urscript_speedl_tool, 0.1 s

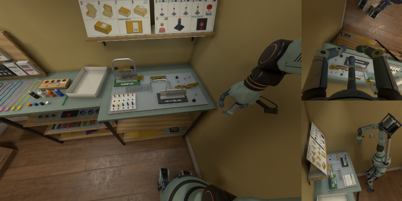R 350 393 249, 0 100 0, -100 0 10, 28, tips 0 -24 147, 18 11 147, -18 11 147. Base. Camera 665, 0 80 60, 100 0 0

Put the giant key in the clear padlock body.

speedl(in_tool([0.000, 0.000, 0.000, 0.00, 0.00, 0.00]), a=5)
rq_move(239)
set_thumb([0.000, 0.026, 0.000])
set_index([0.000, 0.000, 0.000])
set_middle([0.000, 0.000, 0.000])
set_base([0.000, 0.000, 0.00])
